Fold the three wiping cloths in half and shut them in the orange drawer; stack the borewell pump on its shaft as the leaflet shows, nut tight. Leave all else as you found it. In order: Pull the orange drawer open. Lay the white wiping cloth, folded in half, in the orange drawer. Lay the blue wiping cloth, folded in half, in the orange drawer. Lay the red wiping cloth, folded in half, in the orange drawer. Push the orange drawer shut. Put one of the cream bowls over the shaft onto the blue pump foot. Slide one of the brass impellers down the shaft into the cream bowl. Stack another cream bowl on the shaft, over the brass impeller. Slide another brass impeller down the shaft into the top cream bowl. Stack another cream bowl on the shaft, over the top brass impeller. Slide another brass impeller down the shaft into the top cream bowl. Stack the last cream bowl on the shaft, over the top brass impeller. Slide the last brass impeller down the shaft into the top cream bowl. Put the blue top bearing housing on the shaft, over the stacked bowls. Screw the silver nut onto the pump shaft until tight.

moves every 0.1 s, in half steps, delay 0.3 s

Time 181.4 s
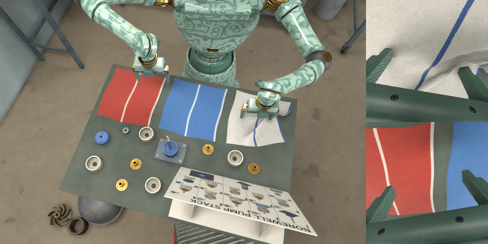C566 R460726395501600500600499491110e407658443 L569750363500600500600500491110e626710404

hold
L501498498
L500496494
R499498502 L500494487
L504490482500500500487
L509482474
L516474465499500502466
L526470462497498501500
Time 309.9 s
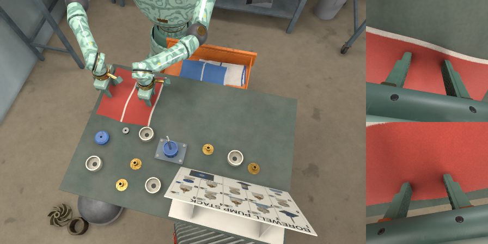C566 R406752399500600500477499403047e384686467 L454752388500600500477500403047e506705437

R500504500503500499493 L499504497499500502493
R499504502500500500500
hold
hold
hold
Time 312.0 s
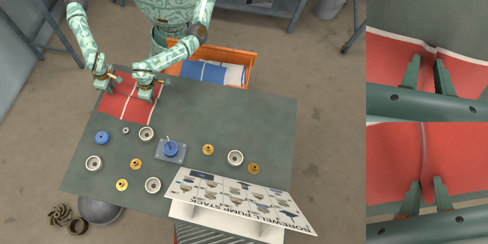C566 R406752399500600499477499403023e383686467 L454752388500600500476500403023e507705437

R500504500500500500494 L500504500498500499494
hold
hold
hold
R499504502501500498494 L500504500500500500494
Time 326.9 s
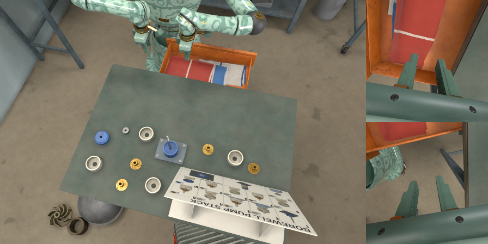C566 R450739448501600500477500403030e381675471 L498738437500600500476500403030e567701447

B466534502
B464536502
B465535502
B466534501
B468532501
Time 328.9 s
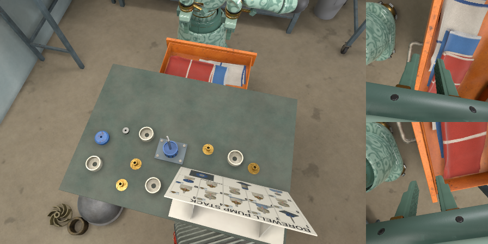C566 R495738475501600499474499403030e428675498 L545739465500600499474499404027e615701477

R458488494490528499500 L495506513494532498500
R456488493489528500500 L493506513494532498497
R457488491489528500500 L493506514494532498500
R457488491490528499500 L495506515494532500497
R456488493490530499500 L495504513494532500500e495522502
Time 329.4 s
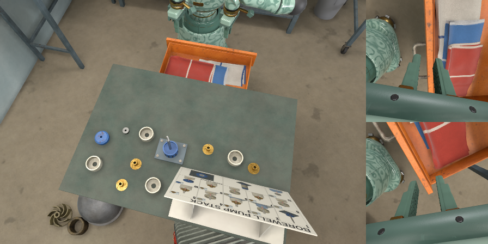C566 R485736473500599489451491413030e418674503 L544740468500600494448495415018e614704477

R456488493489530500500 L493504513494532498497e493522502
R457488491489528500500 L493506513496532499500
R458488492488528498503 L493508513494532498500
R461490490489528496500 L492510512492532497500
R464490487487528493505 L490510511492530497497
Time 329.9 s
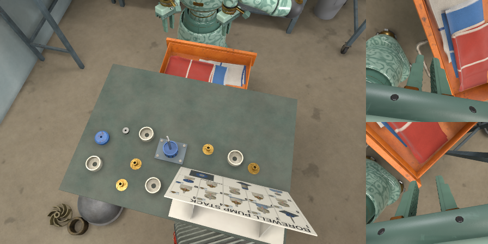C566 R472733471497598479429483431030e409673509 L542742471498599489424491435013e612708477

R469490485486528491500 L490510509493530495500
R472490484486526491505 L490512509493530495500e491506497
R472492484485528488500 L490514509493530495500
R474492484485528488504 L490514509493528495500
R474490484485526488500 L488514509493528495500
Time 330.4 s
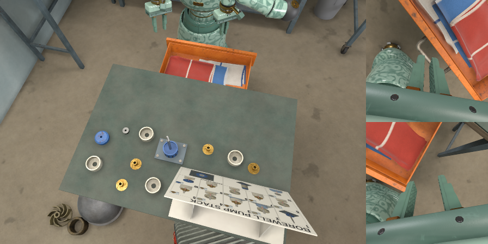C566 R462730467496595469413481455042e401674516 L540744474497599483408491461010e610713477

R474490482485526488505 L488514509491528495497e489506496
R474490482485528488500 L488514511491530495500
R474490484484526490504 L488512509493530495495
R474492484484526490500 L488514509493528495500e490514503
R474492484485526488505 L488514509493528495500e491508501
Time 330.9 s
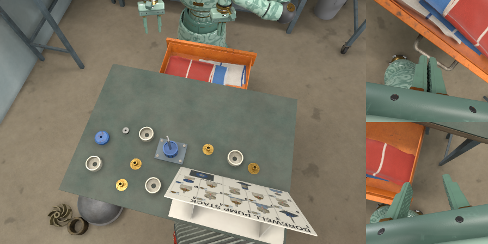C566 R455728462496590457403487482051e395678522 L536749476496597477401493488004e607716477

R474490484485524488500 L488516509493526495500
R476490483484522490508 L489520507493524495500
R479492482485516495500 L490524505492518497500
R483492483484510497509 L490530505494512500500
R484490484484506498500 L490536503496506501500
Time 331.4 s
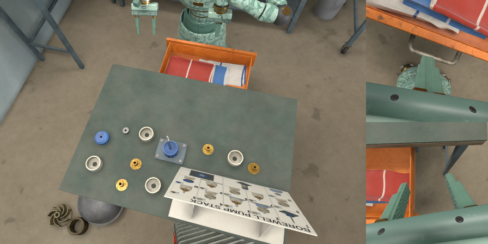C566 R447725458493584446400497507068e391681527 L533753479494596472401498515000e604720477

R486492485485504501506 L492538499
R490492486486500504500 L494534500497500501500
R493494489487500502500 L494528500
R496494494491500501500 L496520501497500501500
R495496496494500500500 L497514501
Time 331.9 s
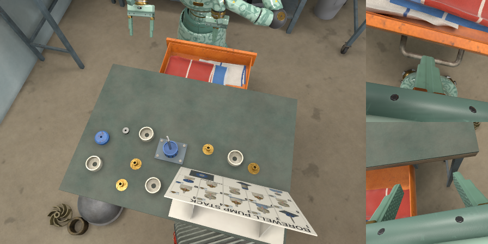C566 R442724453490575435401500515083e389684530 L530763479493595469403500523000e603730483

hold
R500500500500500500503
hold
hold
hold
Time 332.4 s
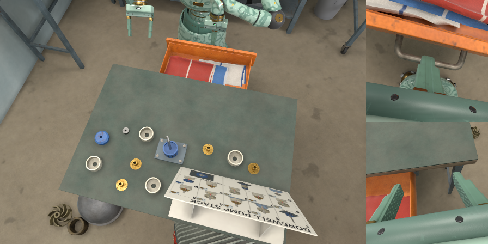C566 R441723452490571430401500515083e388685531 L530767479492594467403500523000e603735487

hold
L499500497
L498500493e498506506
L498498489498500499500
L495498483
L493498476497502501500
L494498470495500502500
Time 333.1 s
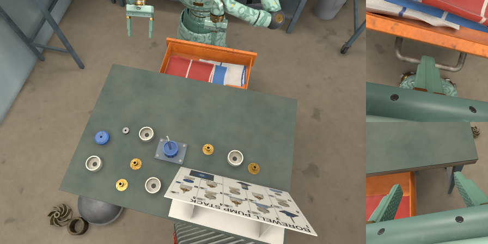C566 R441723451490571430401500515086e388685531 L529767478492594467403500523000e603735487

L493498466493500502500
L489500458493500502500
L488498451490500503500
L487498447486500504500
L488498445486500504500
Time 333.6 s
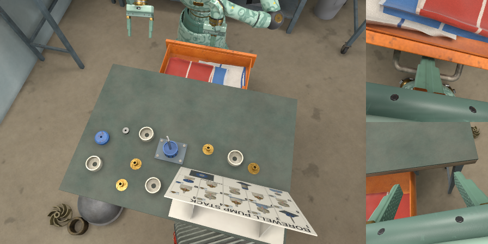C566 R441723452490571430401500515086e388685531 L527767470491593463403500523000e602736487

L488498445486500504500
L488498445486500504500
L488498445488500504500
L487496447488500504500
L488496445489500502500
